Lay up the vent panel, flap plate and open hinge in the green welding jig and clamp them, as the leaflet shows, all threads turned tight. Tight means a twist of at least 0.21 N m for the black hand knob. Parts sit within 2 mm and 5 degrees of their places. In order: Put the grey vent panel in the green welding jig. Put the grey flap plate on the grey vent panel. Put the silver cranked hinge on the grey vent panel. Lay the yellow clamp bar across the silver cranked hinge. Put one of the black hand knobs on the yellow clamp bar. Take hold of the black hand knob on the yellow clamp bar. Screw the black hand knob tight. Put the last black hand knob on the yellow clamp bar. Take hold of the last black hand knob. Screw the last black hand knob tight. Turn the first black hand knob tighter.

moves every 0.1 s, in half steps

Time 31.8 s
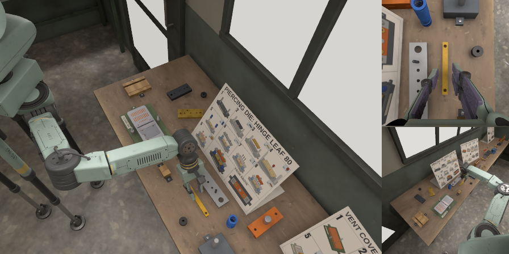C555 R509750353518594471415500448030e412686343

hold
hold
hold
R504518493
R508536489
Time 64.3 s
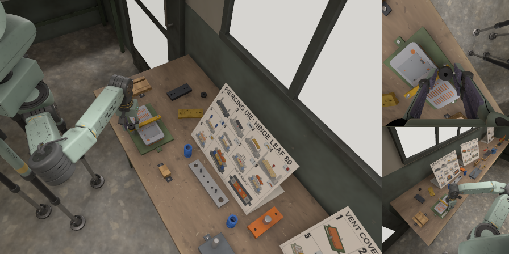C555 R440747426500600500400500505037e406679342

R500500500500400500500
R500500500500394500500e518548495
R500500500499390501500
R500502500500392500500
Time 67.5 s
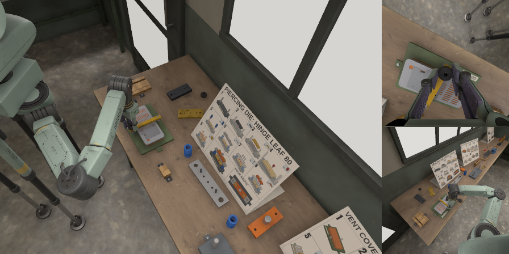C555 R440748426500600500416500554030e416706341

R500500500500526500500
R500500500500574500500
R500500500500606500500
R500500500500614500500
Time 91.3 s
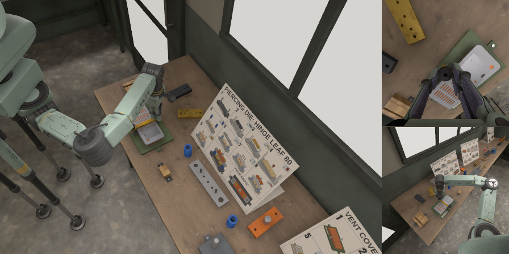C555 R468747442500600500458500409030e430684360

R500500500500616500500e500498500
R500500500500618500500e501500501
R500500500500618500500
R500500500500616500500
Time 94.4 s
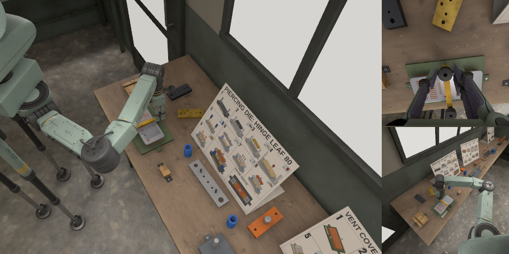C555 R468747442500600500550500413037e433695359

R500502503500384500500
R499502501500384500500
R499500501499384499500e503506503
R499500501500384500500e499490501
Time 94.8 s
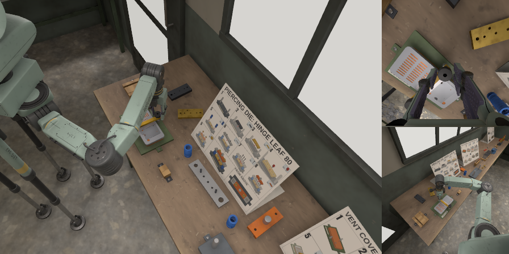C555 R468747442500600500599500485037e434699360

R500500500499382501500
R500500497500382500500
R500500500500384500500e499496499
R499500499500386500500e497486500
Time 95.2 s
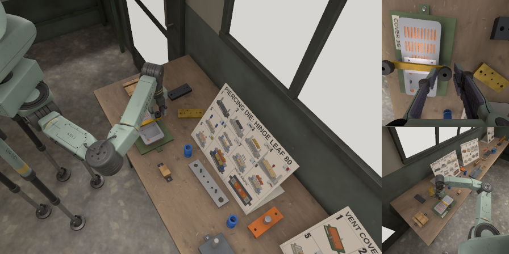C555 R468747442500600500574500568037e434699360

R497498500500384500500
R500500500500380500500
R500502500499380501500e500492503
R499500499499384501500
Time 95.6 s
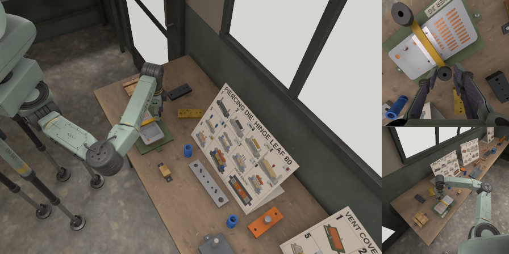C555 R468747442500600500494500600037e434699360

R500498497500382500500
R501500499500386500500
R500502500500412500484
R499500501500454500500
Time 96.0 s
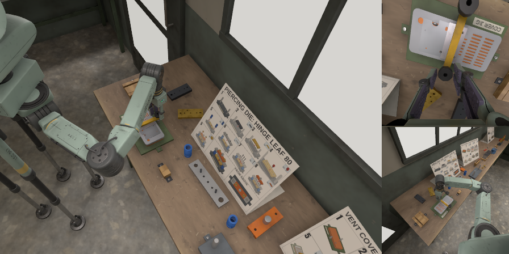C555 R468747442500600500423500564036e434703360

hold
hold
hold
hold
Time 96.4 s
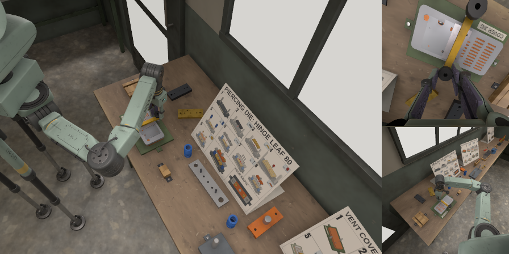C555 R468747442500600500420500560030e435703360

R500500500500528500500
R499500501500576500500
R499500501500606500500
R500500503500614500500
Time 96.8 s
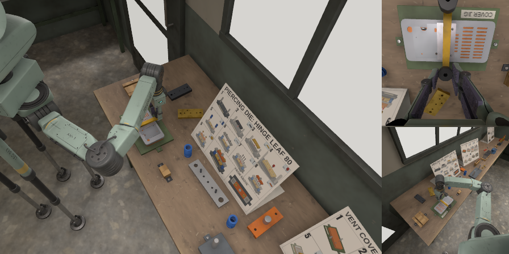C555 R468747442500600500456500590030e434700360

R500500503500618500500
R500500503500616500500
R500500503500620500500
R500500503501620499500
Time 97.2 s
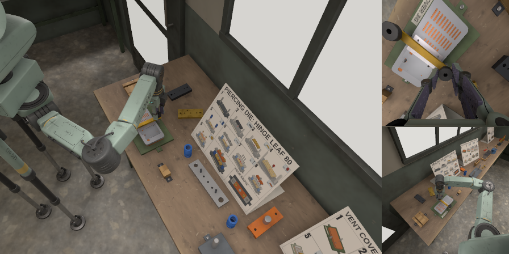C555 R468747442500600500544500590030e433694360

R501500501499616499500
R503500503499616499500
R503500503501618499500
R501500501501616499500
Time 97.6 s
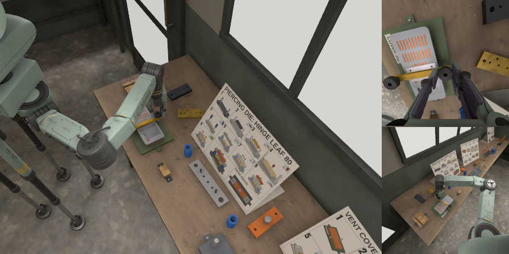C555 R468747442500600500598500522030e431687360

R501500501501616499500
R501500501500618497500e497488503
R503500500499618499500
R503500500499618499500e500502497
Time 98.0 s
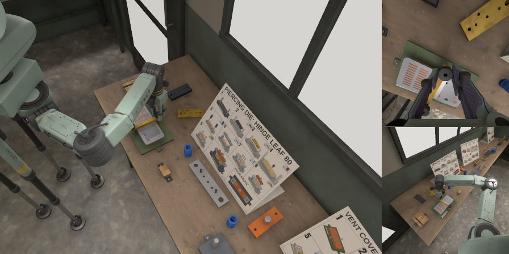C555 R468747442500600500578500438030e430683361

R503500500499618499500e501504499
R503500500499616499500e497490500
R501500499499618499500e500500500
R501500499499616499500
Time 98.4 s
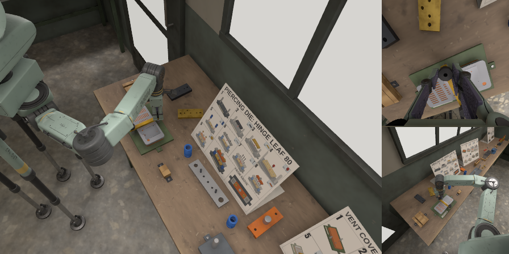C555 R468747442499600500499500400030e430684360

R500500500499616499500e500500500
R500500500499616499500e501506499
R500500500499618499500e499494501
R500500500500616500500e500500500
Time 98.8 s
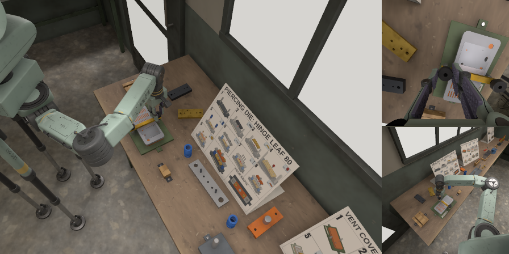C555 R468748442500600500422500437030e429683360

R500500500500618500500e499494501
R500500500500616500500
R500500500500590500500
R500500500500544500500
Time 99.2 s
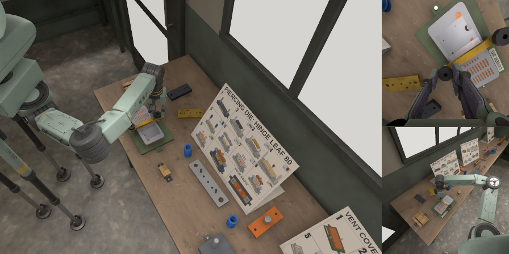C555 R468748442500600500401500515030e428679361

hold
hold
R500500500500500500510
R500500500500500500507
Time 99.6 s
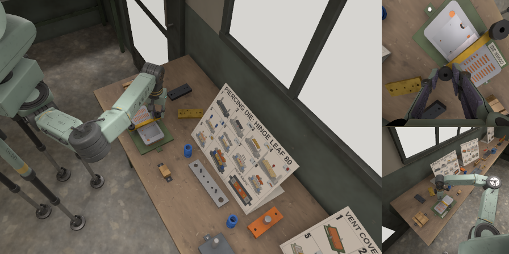C555 R468748442500600500402500519031e428678361

hold
hold
R500500500500492500500
R500500500500454500500
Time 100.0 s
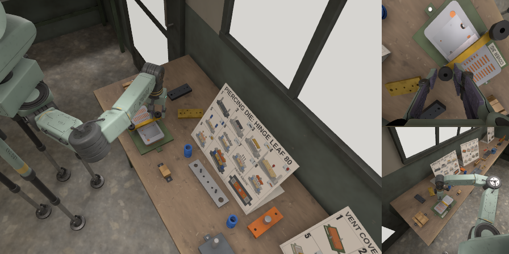C555 R468748442500600500401500517037e428679361

R500500500500412500500e511534494
R500500500500396500500
R501500501500394500500
R501500501500390500500
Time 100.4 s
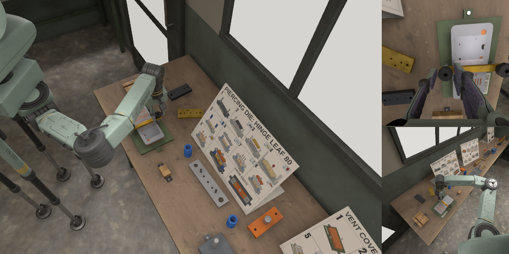C555 R468747442500600500416500446037e430686360

R501500501500392500500
R500500500500390500500
R500500500500390500500e510534498
R499500501500388500500
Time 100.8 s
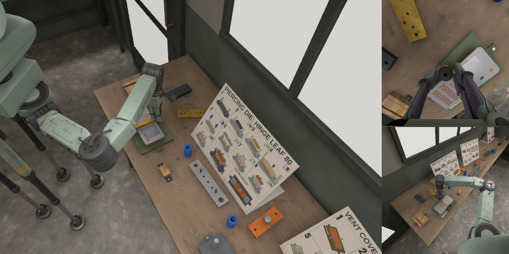C555 R468747442500600500484500401037e432693359

R499502501500392500500
R500502500500394500500
R501500501500390500500
R499500501500388500500
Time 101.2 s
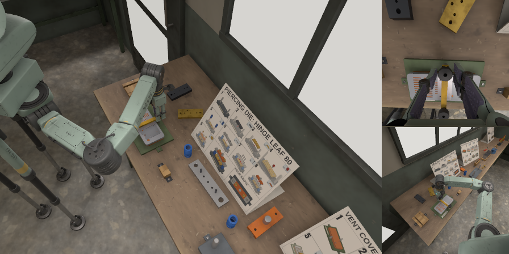C555 R468747442500600500563500422037e433698360

R499500501499392499500
R500500500499392499500e501496504
R500500500499392501500
R499500499499392501500
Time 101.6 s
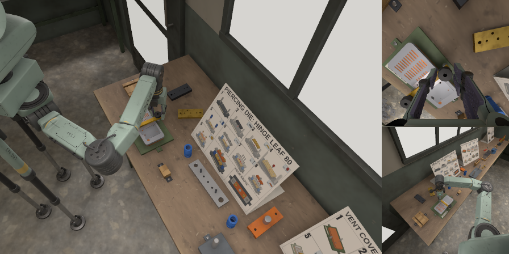C555 R468747442500600500600500494037e434699360

R499500501501394501500
R499500501501390501500e496484499
R499500499500390500500
R500500497500390500500
